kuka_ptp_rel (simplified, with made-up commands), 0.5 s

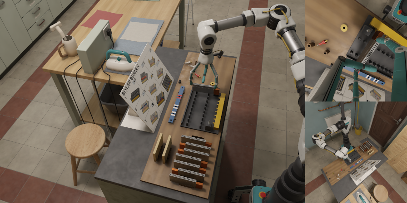R joints -39 114 39 93 -72 84 115, 502 -406 114, -2 1 -100, 12 99 0, 121, tips 0 53 154, 64 36 201, -65 36 201. Torso joints 303. Base. Camera 486 729 1202, 19 -64 -74, -98 -20 -7

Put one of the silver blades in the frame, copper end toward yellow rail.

PTP_REL {A1 -0.17, A2 -0.07, A3 -0.20, A4 -0.22, A5 0.24, A6 -0.24, A7 -0.38}
GRIP(106.3)
